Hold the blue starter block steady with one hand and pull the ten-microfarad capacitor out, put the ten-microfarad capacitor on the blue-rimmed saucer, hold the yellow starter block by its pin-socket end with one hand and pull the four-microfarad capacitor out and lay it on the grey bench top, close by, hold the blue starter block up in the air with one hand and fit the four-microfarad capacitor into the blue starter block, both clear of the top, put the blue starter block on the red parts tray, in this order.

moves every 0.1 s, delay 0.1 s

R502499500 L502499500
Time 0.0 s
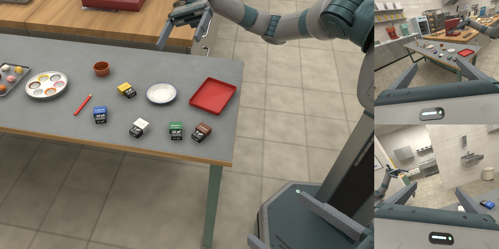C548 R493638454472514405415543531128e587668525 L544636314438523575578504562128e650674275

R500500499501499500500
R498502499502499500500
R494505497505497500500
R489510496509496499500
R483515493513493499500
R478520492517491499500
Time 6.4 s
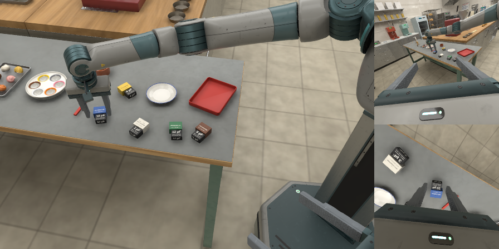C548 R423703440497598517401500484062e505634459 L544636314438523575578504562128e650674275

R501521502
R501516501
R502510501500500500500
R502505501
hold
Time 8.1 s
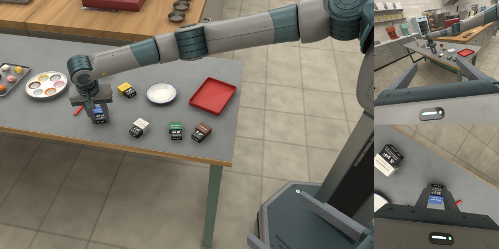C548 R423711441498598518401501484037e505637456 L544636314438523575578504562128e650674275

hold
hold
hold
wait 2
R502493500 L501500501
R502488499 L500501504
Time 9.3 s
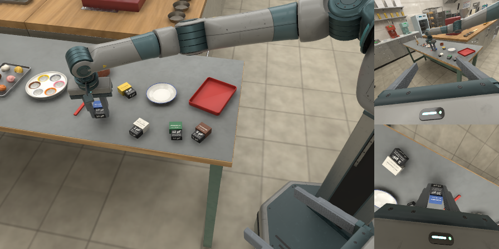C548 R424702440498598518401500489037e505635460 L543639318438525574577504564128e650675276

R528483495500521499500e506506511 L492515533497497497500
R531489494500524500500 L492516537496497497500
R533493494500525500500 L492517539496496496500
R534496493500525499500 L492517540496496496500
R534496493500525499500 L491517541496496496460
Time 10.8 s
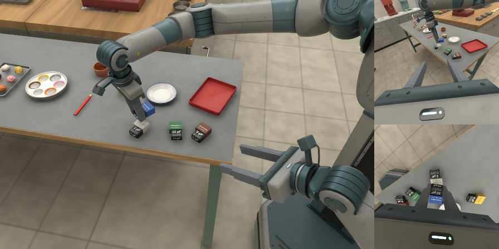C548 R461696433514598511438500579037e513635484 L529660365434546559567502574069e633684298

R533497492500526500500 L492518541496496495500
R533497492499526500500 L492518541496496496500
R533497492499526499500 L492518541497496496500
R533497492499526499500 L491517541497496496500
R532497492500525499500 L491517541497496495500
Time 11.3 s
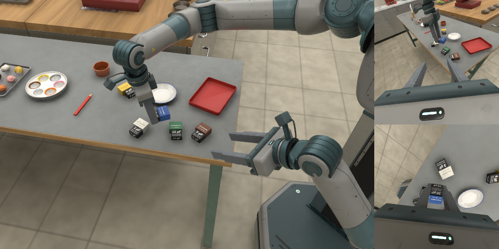C548 R474695430516599505470500595037e517635491 L525668382434554553563501578069e626686311

R532497492500525499500 L491517541497496495500
R532497492500525499500 L492517540497496495500
R532497492500526500500 L492517540497497496500e482495529
R532496492500526500500 L493516539497497496500e479487516
R532497492500526500500 L493515536497497496500e475480505
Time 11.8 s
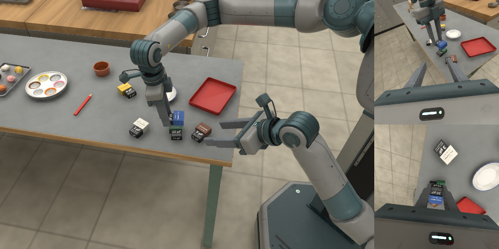C548 R486695427517599499505500600037e520633498 L520676398435560547559500581069e619686324

R532497491499525499500 L494514532497497496500e474477500
R531497492499525499500 L494513529498497497500e476477500
R529497492499523499500 L495511525498497497500e478478500
R527497494500521499500 L496509522e479478500
R522497495500517500500 L498507517499499498500e482481500
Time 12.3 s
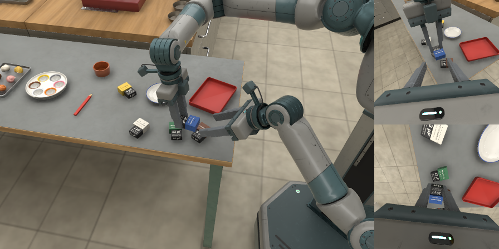C548 R498694424516598493539501592037e524628505 L517681410437565542555500583069e610678325

R518497495500514500500 L499505513499499498500e485484500
R513498497500510500500 L499503510e488486499
R509499497500507500500 L500502507e490488498
R506498499 Le493491498
hold
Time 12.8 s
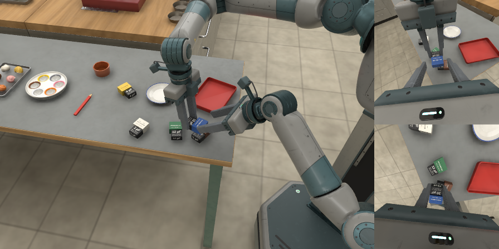C548 R503694423514599490554501584037e525625508 L516684415437567540554500584069e604672325

R502498500 L502499501500500500500
hold
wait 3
R501499499 L502498500
L502497499
hold
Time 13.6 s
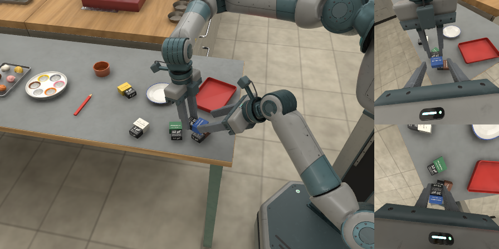C548 R504694422514599490554501584037e525625508 L516684416438567540554500584069e603671324

R501499500 L502498499
hold
L502499500
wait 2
L500502501
L498506502
L494512505
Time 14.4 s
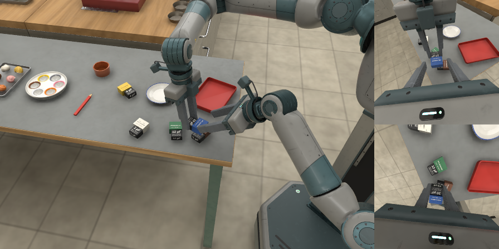C548 R503694422514599490554501584037e525625508 L516684416438567540554500584069e603671324

L491517506
L491518507
L492517506500500501500
L495512505
L496508503
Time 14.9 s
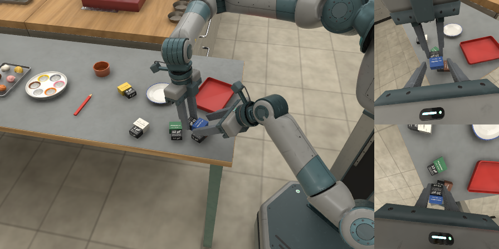C548 R503694422514599490554501584037e525625508 L512691418437567540554500584069e604673327

hold
hold
L501500500
hold
L501499500501500500460
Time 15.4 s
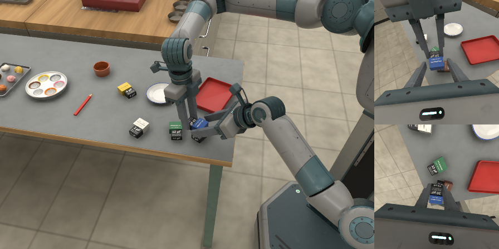C548 R503694422514599490554501584037e525625508 L511692418437567540554501584069e604673328

L501499500501500500460
L501499499500500500460
L502499499500500500490
L502499500500500500490
L502499500500500500490
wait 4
R499498501
R496498503501500502500
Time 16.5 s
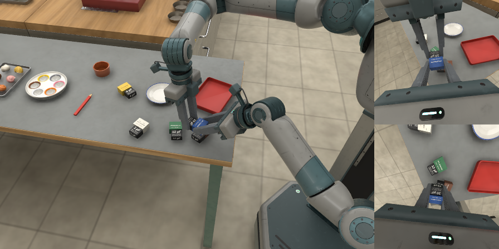C548 R503694422514598490554501584037e525626508 L511692418437566540554500584044e604673328

R493497505502500503500
R489497508502500504500
R486497510503500504500
R484498512
R482498513503501504500
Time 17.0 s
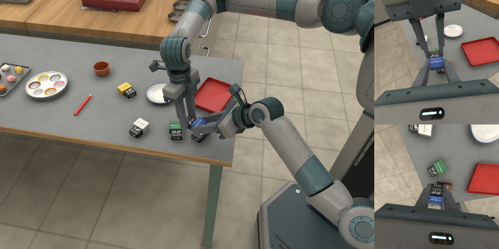C548 R502694424513599491554500584037e525625508 L510692419436565541554500584044e604674329

R482498512502501504500
R489498508
R491498507
R493498506
R495499504
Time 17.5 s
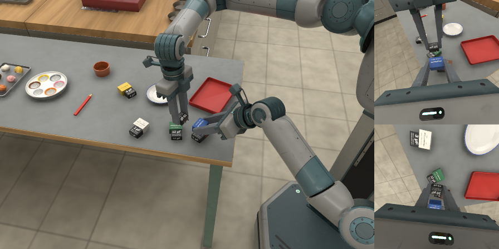C548 R495694428510599493554501584037e526623509 L511692418437567540554500584044e604673328

hold
hold
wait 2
R499499504 L502499499500501500500
R497499510 L504500499500503500500
R493500521 L507501498500506500500
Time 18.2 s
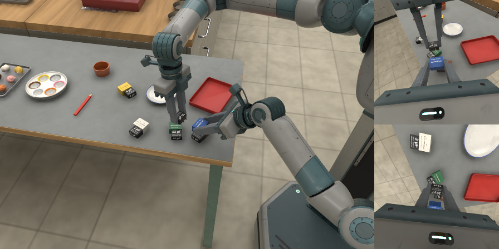C548 R494694429510599493554501584037e526623509 L511692418437567541554500584044e604673328

R489501532499501499500 L511502497500510500500
R485502545499502499500 L516504496500515500500
R480503555499502499500 L519505495500518500500
R477504562499502499500 L522507494500521500500
R475504566499502499500 L523508494500522500500
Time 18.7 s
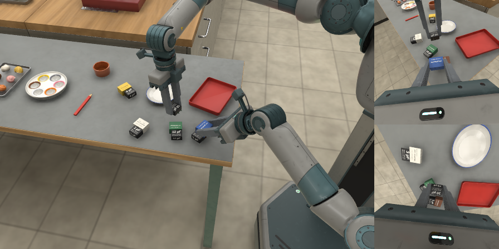C548 R488695442511599492555501583037e530611515 L515694417444567549566500575044e605672321

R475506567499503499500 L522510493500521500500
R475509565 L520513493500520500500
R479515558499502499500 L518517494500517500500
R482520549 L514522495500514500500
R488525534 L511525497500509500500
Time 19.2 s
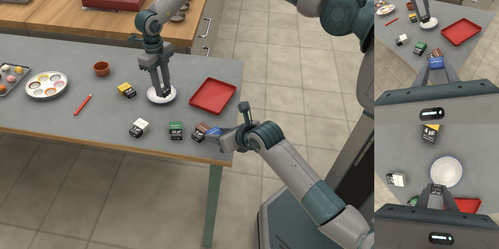C548 R478699467513599489558501581037e533597519 L523699415460567562584501554044e607668311

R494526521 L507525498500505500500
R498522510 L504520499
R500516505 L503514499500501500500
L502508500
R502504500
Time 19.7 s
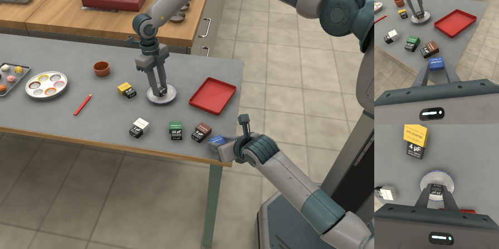C548 R474708477513598489558501581037e533602518 L526708414465567565588501547044e609670310

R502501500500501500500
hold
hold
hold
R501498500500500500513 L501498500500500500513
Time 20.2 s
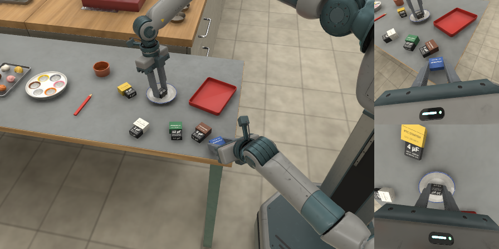C548 R474710477513598489559501581037e532603518 L526709414465567565589501546044e609671310

hold
hold
L502499499
R502498500
R502494499 L502496499
R501488500 L501490500
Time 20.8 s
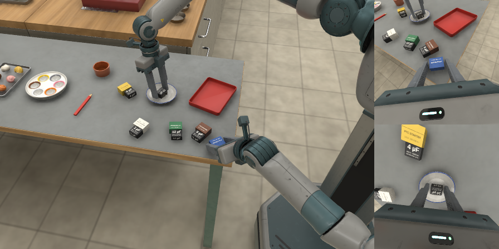C548 R474710477514598489559501581050e532603518 L526709414465567565589500546057e609671310

R497480500501500501500 L500481500
R491473502502501502519 L499472500501499500505
R478472504504504505500 L493463500501496500500
R463474507506506507500 L486457499501492501500
R448482510508508510500 L478455499502487501500
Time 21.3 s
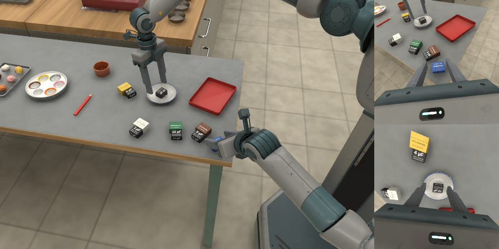C548 R469701477510599492561501579069e533600519 L524700414464567565587500549062e607668309

R438489513510510511500 L472458498502484502500
R437494514511511512500 L470463498503483502500
R442497512511510511500 L472470498502484502500
R452499510510508509500 L477477497502486502500
R462500507508506507500 L482482498502489501500
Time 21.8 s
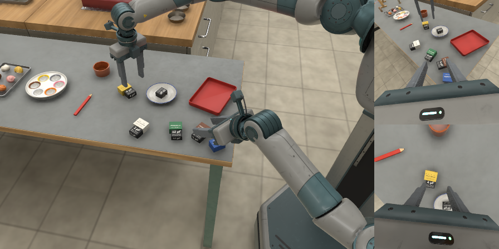C548 R446698482496600503570500571069e528617513 L513685413450564558576500565062e602664312

R475502505506505506500 L487487498501492501500
R486504503 L492491499501494501500
R494504502
hold
hold
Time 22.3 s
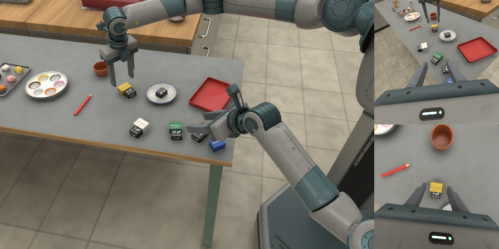C548 R437700483491599510574500567069e524625506 L508681413444563554569500573062e601664315

hold
L501499500
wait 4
R502497500
hold
hold
hold
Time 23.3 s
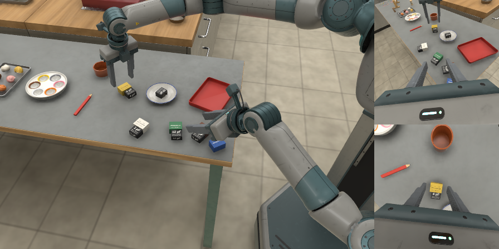C548 R437700483490599510574500567069e524625506 L508681413443563554569500573062e601664316

hold
R501503500
R501508501
R501516501
R500521502
R500523502
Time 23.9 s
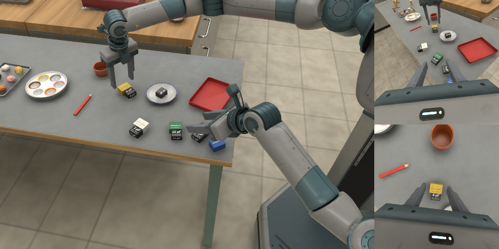C548 R437703484491599510574500567069e524627505 L508681413443563554569500573062e601664316

R500521502501499500500
R500516501
R501510500
R501505500500500500500
hold
